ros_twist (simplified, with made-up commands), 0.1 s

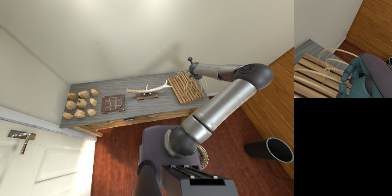R 626 -262 178, 24 11 -96, 30 -95 -3, 0, tips 17 36 106, 19 53 108, 6 43 74, -10 40 66, -22 39 59. Base. Head 0 60. Camera 9 152 864, 50 0 -87, 0 -100 0

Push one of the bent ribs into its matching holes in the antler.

twist: {linear: {x: 0.000, y: 0.000, z: 0.000}, angular: {x: 0.00, y: 0.00, z: 0.00}}
gripper: {position: 0.000}
thumb: {thumb_x: 0.005, thumb_y: 0.013, thumb_z: -0.005}
index: {index_x: 0.014, index_y: -0.018, index_z: -0.013}
middle: {middle_x: 0.000, middle_y: -0.001, middle_z: -0.016}
ring: {ring_x: 0.000, ring_y: 0.000, ring_z: -0.014}
little: {little_x: 0.004, little_y: -0.001, little_z: -0.010}
cmd_vel: {linear: {x: 0.000, y: 0.000}, angular: {z: 0.00}}
head: {pan: 0.00, tilt: 0.00}
